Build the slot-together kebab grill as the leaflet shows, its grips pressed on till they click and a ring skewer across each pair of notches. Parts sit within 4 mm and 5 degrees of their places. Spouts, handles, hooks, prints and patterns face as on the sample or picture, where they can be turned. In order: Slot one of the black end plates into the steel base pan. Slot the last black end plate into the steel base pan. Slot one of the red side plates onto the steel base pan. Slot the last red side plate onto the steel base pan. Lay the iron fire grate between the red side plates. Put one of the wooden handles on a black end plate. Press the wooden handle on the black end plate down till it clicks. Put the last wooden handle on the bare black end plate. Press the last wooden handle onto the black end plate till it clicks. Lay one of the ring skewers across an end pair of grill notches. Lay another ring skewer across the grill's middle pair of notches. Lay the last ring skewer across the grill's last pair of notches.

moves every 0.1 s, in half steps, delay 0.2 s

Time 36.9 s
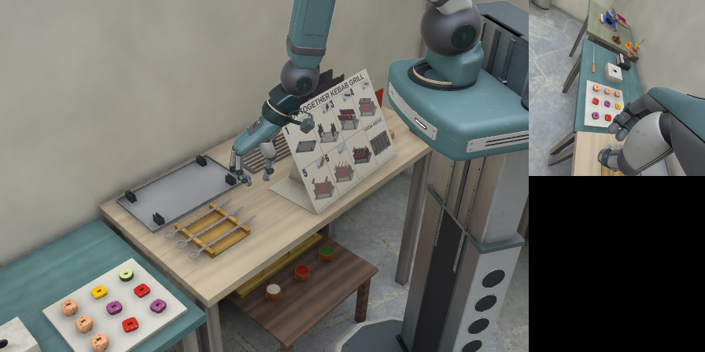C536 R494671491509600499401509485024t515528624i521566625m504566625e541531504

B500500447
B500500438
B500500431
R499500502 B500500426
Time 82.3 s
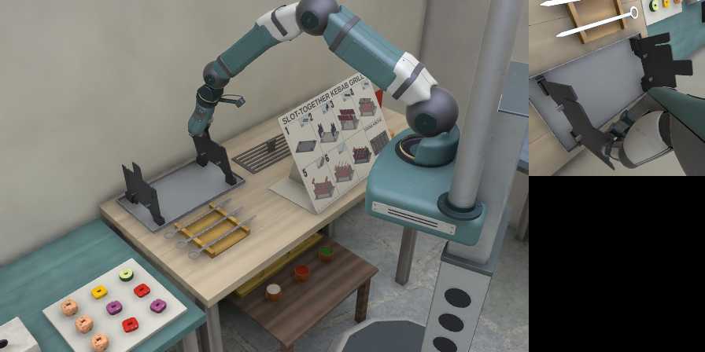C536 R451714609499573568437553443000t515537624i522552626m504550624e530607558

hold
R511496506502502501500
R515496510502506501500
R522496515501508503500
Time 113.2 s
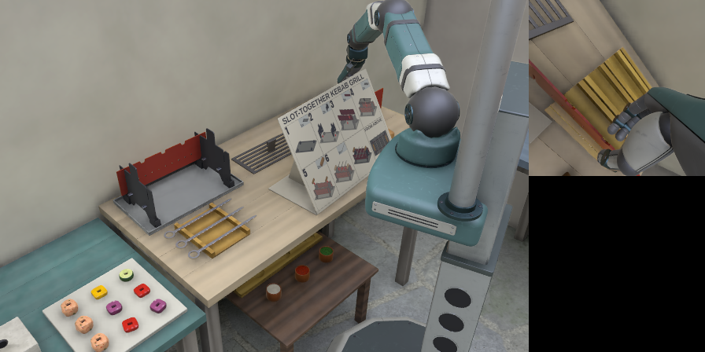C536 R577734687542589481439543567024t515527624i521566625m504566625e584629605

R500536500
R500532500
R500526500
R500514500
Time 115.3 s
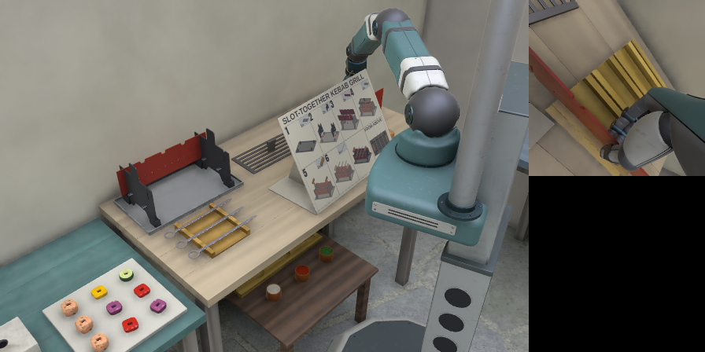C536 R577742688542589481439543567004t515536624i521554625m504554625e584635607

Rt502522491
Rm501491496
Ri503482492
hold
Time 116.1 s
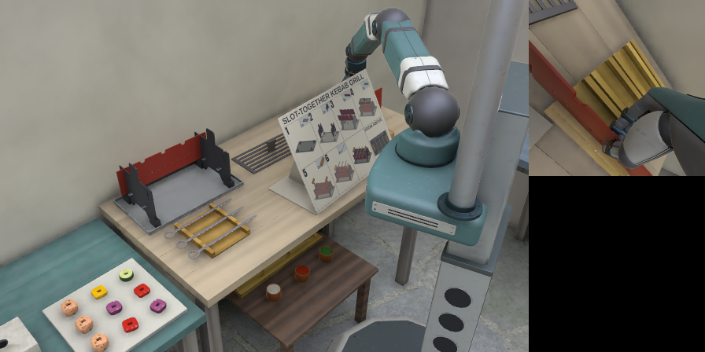C536 R577742688542589481439543567000t516539623i521553625m505554625e583635607

R495444492
R483428483499502502500t501523489
R459428466501502503500
R433434452502502505500
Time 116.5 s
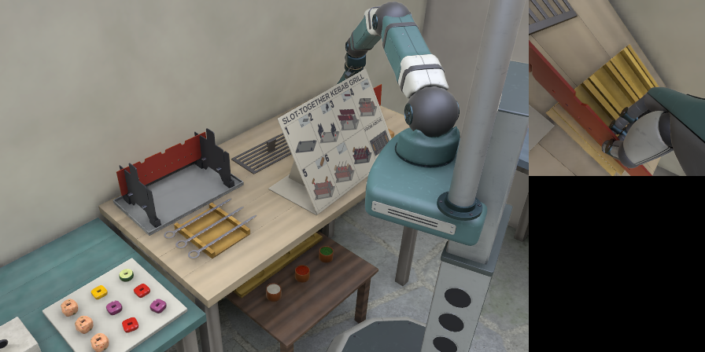C536 R575734686542589481440543567000t516541623i522553625m503554624e583627604

R412442438502502505500
R404442430502502507500t500521490i497480490m502491495
R401450427502502507500
R399458426502502507500
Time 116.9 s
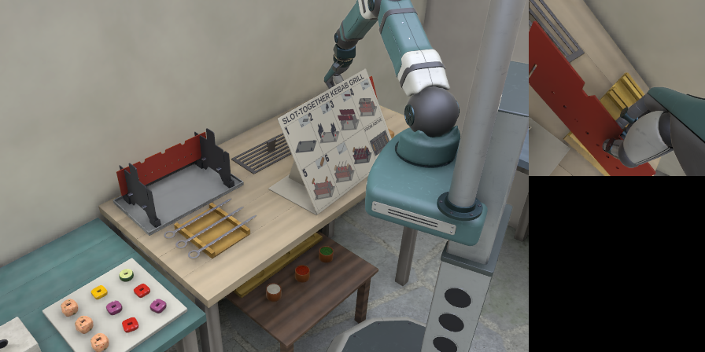C536 R559723674538591482439539569000t516541623i522553626m503553624e576611596

R397464426501502509500
R397464426501502509500
R397466426501502509500
R397468426499502508500
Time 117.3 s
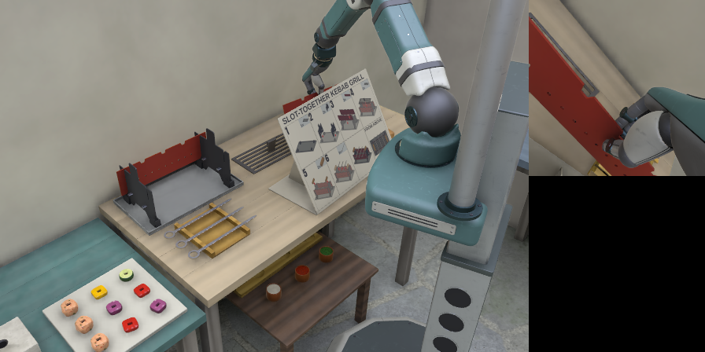C536 R538716659532593484437534570000t517541623i523553625m505554625e568601586

R397470426499500508500
R396470425498502510500
R396470423498502510500
R396472423498502510500
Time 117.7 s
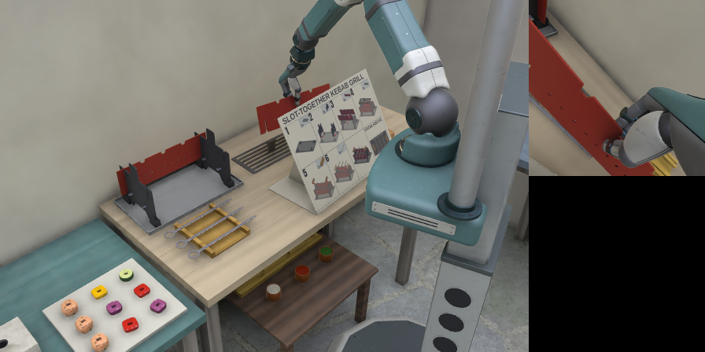C536 R517711643526595483436530571000t517541623i523553625m505554625e560595577

R396472423498500510500
R398474424497502509500
R398474424496502511500
R396472423496502511500
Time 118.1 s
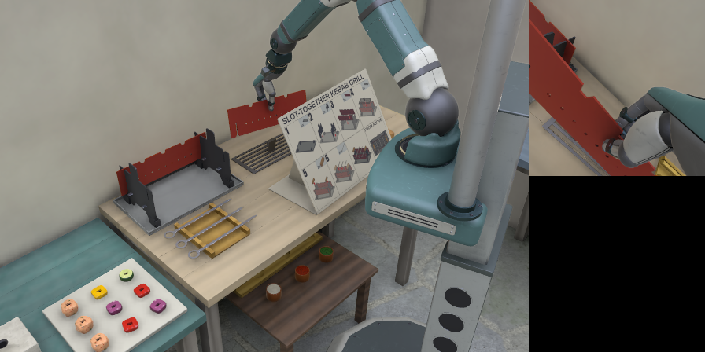C536 R496706628519596481434526571000t517541623i523553625m505554625e554592568

R396472423496500511500
R396472423496500511500
R398472424494500511500
R398472424494502511500
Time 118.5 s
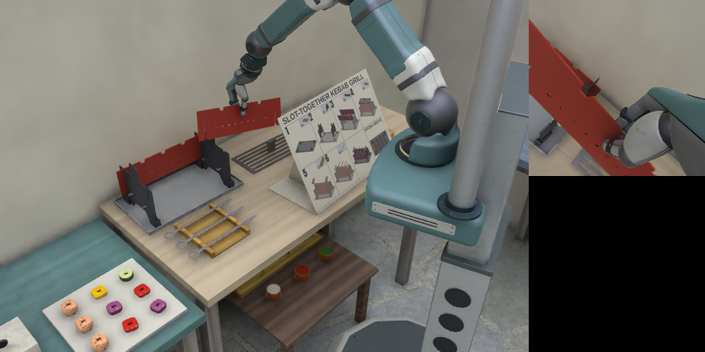C536 R474702612511597479433523570000t517541623i523553625m505554625e547592561

R400474425494502511500
R405476428495500509500t500520491i496480490m500490494
R419476438495500507500
R434478448495500507500
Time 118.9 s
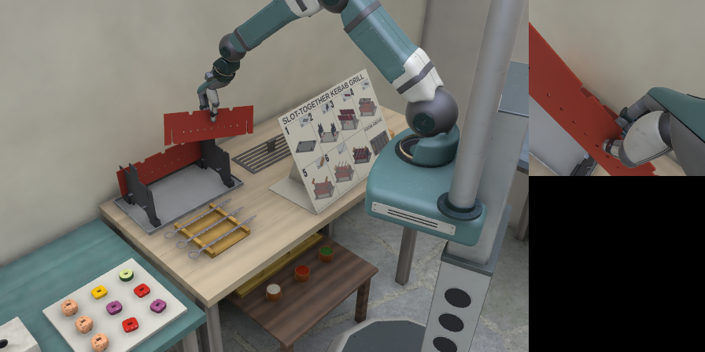C536 R454698597505597475432522570000t517541623i523553625m505554624e539595555

R454484462
R469486474499500504500
R484490486
hold
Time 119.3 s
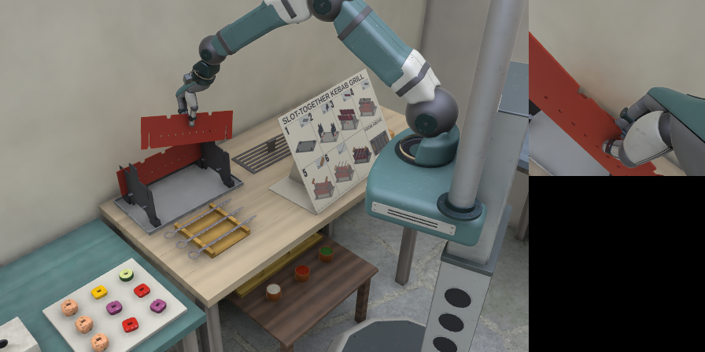C536 R442695589502596472431521569000t516540623i522552625m506553624e535598552

R501494498
hold
hold
hold
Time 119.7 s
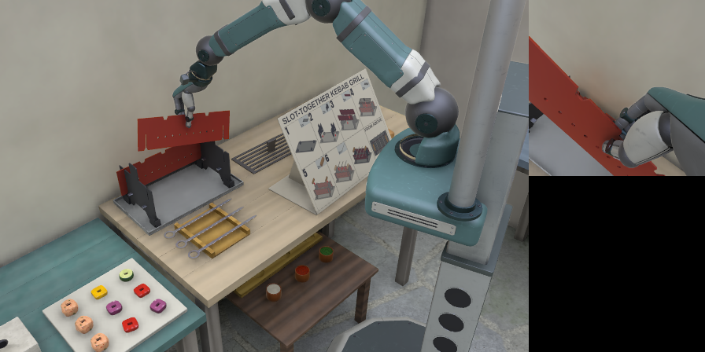C536 R442695588502596472431521569000t516540623i522552625m506553624e535598552

hold
hold
R501492496
hold
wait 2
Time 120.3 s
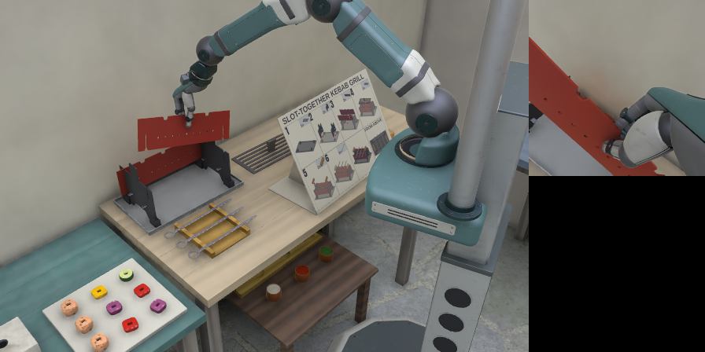C536 R442695588502596472431521569000t516540623i522552625m506553624e535598552

R502498507500506506500
R504500512500512513500t500520491i497482491m499492496
R505502515499516515500
R504502512499514515500
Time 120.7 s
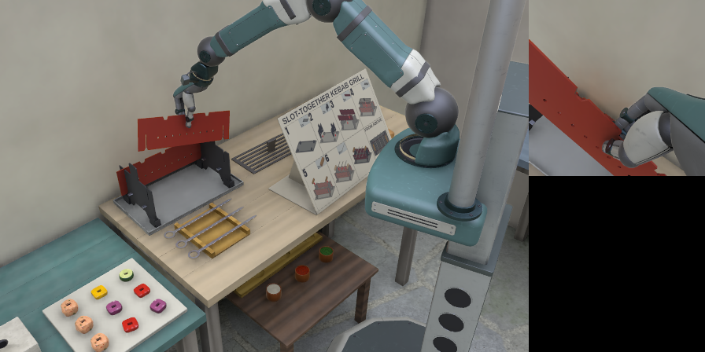C536 R442696590495596472434517573000t516540623i522552625m505553624e536597552

R502504507498508510500t501519492i498483492
R498506499
R495508496499500502500
R494508493t502519492
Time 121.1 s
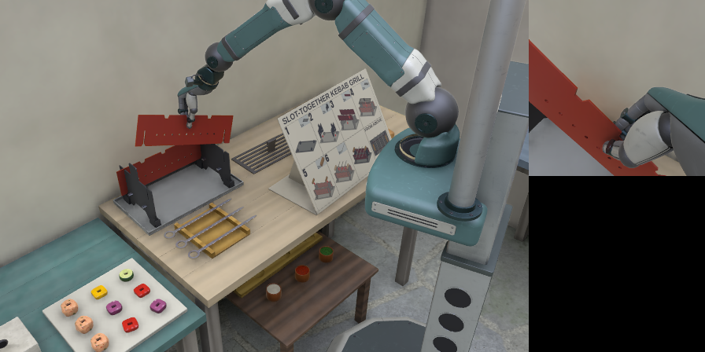C536 R442698591488595472437514576000t515540623i521552625m505553624e536597552

R495510492499500502500i499484492
R493512489
R492512488497500501500
R490510488
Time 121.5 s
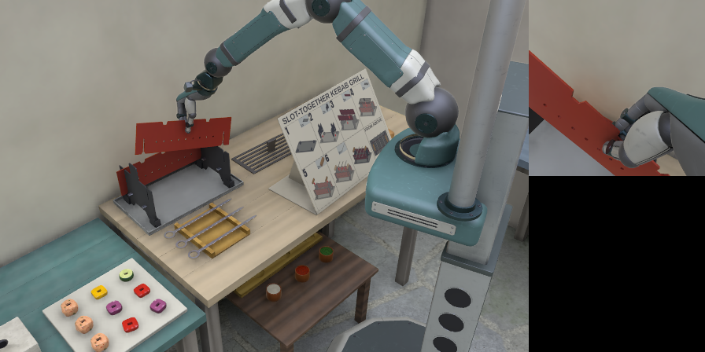C536 R440702589487595472437514576000t515539624i524550625m505552624e534599553

R492512486499500502500
R492512486499500504500
R494512487t503521491
R493512489
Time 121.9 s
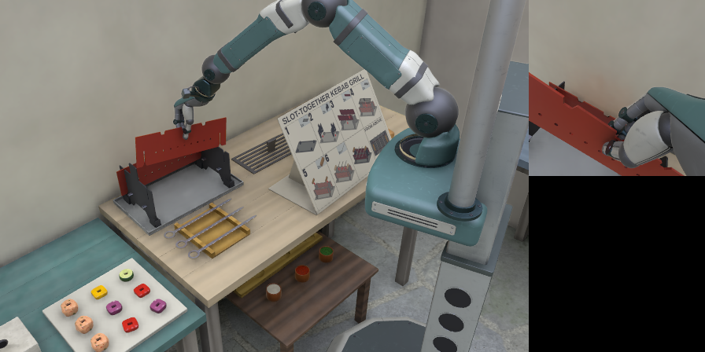C536 R439705587486595471437514576000t514539624i524550624m505552624e532601552

R493514489497500501500
R495516490
R495516490
R495512490499500502500
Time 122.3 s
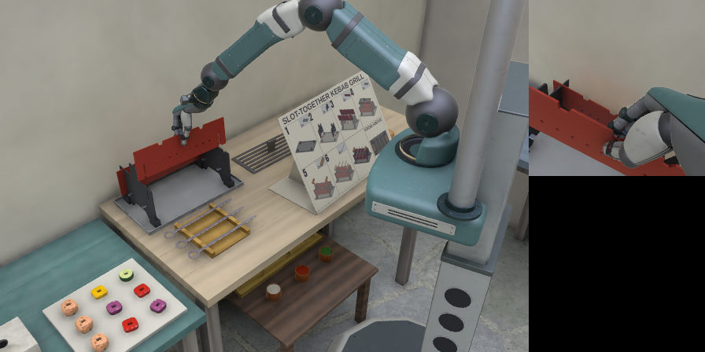C536 R437709586486595471437514576000t514539624i524550624m505552624e530603552

R496506492t505522490
hold
hold
R500500496495506502500
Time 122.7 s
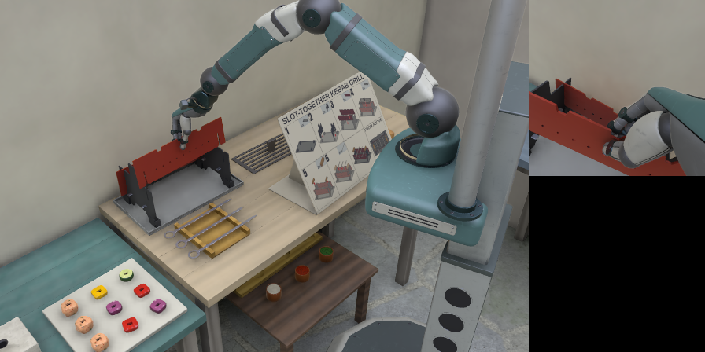C536 R436711585485594471436514576000t514539624i524550624m505552623e529604552

R500496496494510504500
R498492495494510504500
R498490495494510504500t506522491i495485492m500493497
R496500494
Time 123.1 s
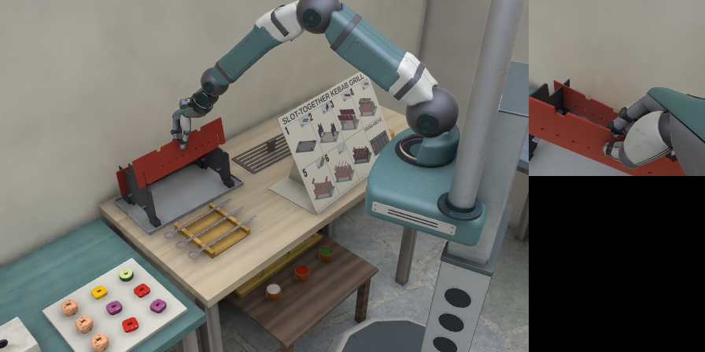C536 R436711584482593469440515579000t514539623i524550624m505552623e530604552

R496512494497502503500
R496520494
R498520495
R500522496
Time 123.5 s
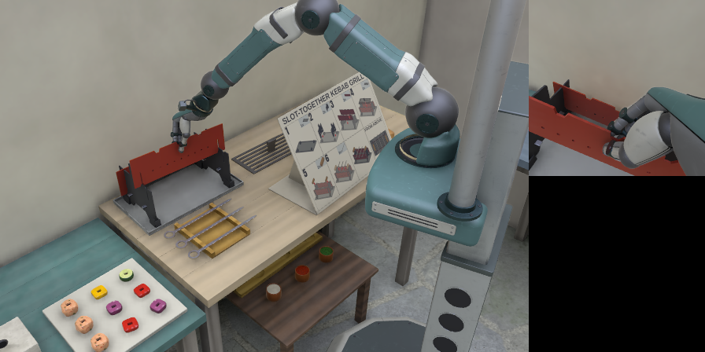C536 R435714583479592467442516580000t514538624i523549624m504553624e528606552

R501522496t507522490
R501522496
R504520495
R504516495
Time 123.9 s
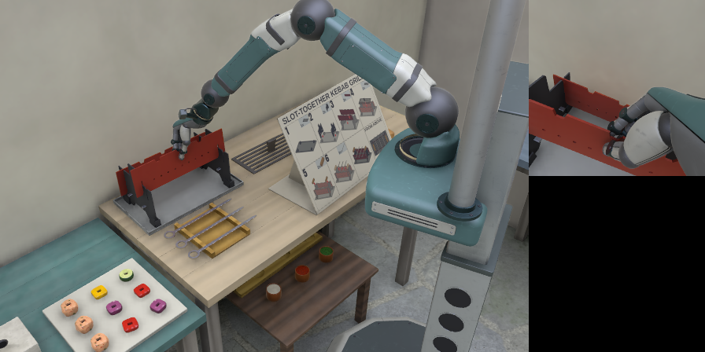C536 R435720583479592467442516580000t514538624i523550624m504553624e526609553

R505512493
R510510489t508523490
R512510485497500501500
R514510484
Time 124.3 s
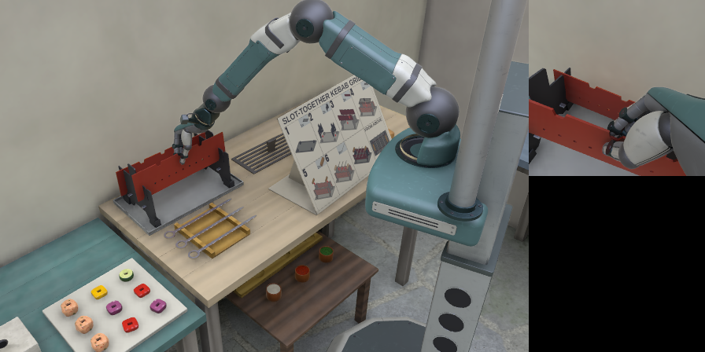C536 R436722582478592467442515580000t515539623i523549624m504553624e526609553

R515510482
R515512482
R515512482
hold
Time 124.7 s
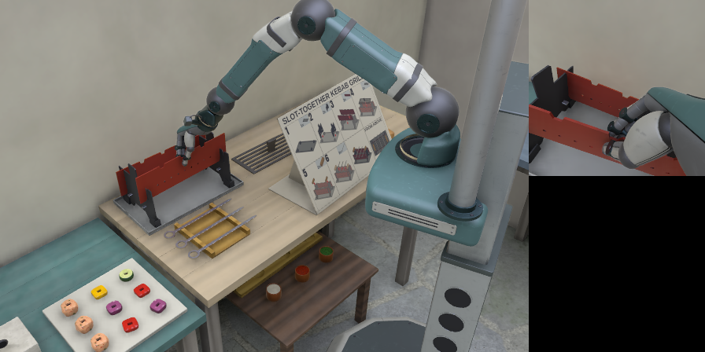C536 R439723579478592467442515580000t515539623i523549624m504553624e526608552

hold
R507500492498502499500t508521491m500490495
hold
hold
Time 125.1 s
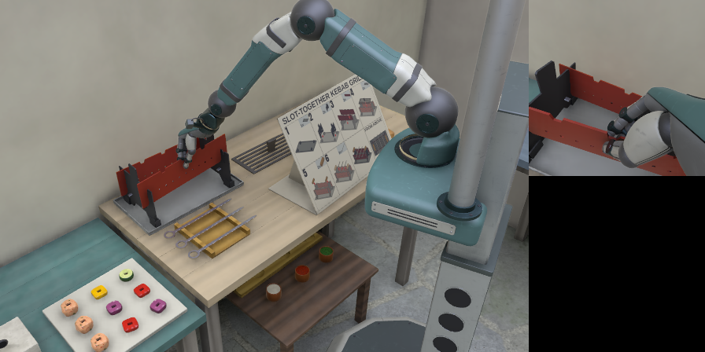C536 R439723579477592467442515580000t515540623i523550624m504555624e526608551

R507492494
R507486494
R506486496496502494500m501488494
R503488499493504491500
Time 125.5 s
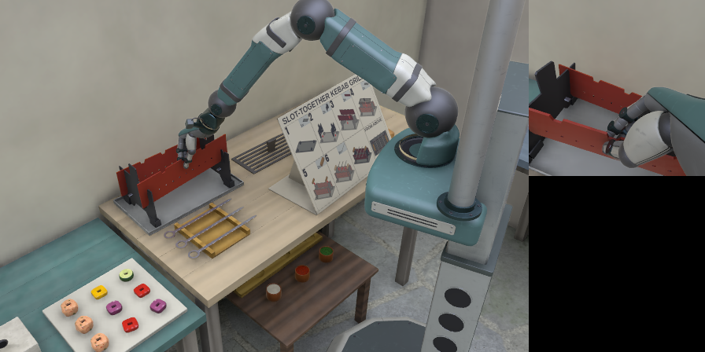C536 R439723578478592466442516580000t515539624i523550624m504554624e527607551

R500490500492506488500
R497492501492506488500
R499492502492506488500
R499494502492506488500
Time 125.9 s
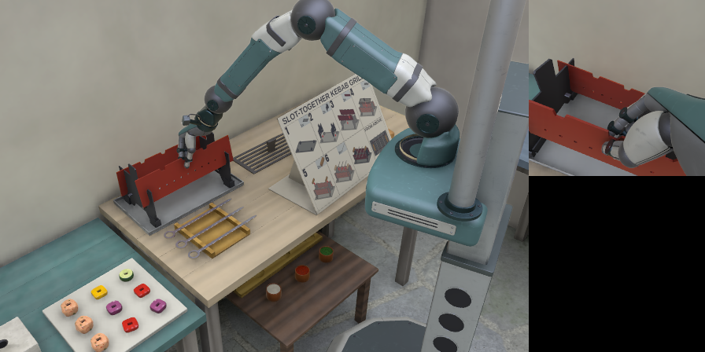C536 R440722578484591462447524581000t516539624i523550624m504553624e526608551

R499500502
R502502501
hold
R502496501
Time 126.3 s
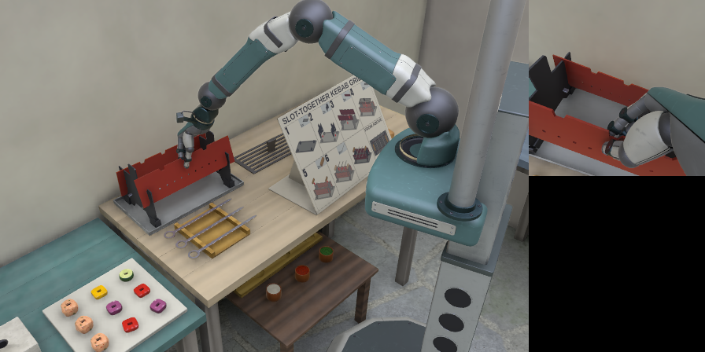C536 R440723578488590459450530581000t516539624i523550624m503553624e525609552

Rt508523490
hold
hold
hold
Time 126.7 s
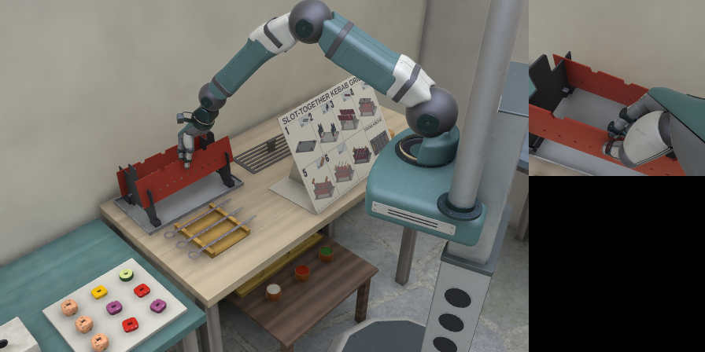C536 R440723578488590459450530581000t515539624i523549624m503553624e525610552

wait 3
R501494503
R501490503502500501500
R502488505503498503500
R502486505503498503500
R503490503503498503500
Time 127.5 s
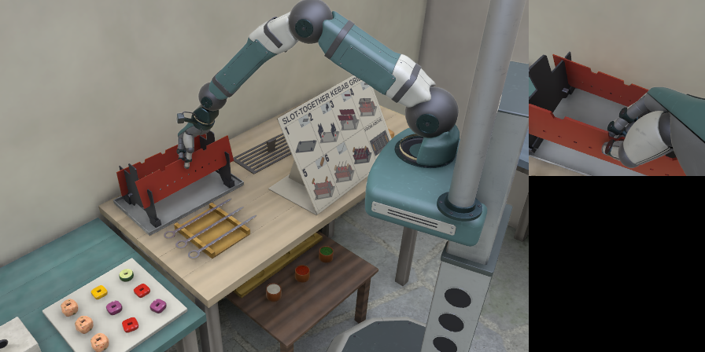C536 R440723578487591460449528581000t515539624i523550624m503553624e526609552

R502496501
R502504501
R503508499
R502506501
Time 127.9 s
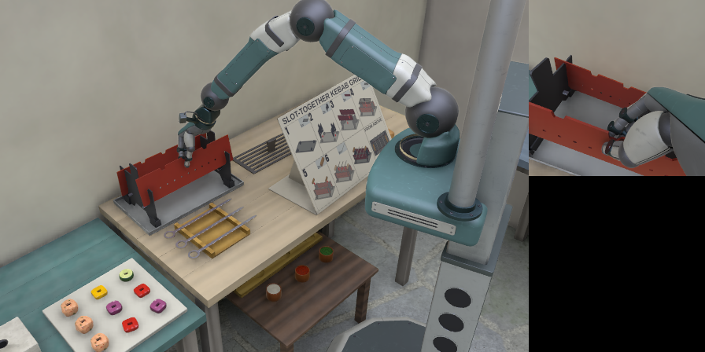C536 R440723579486591461448526581000t515539624i523550624m503553624e526609552

R502506501
R502506501
R502506501
R502508501
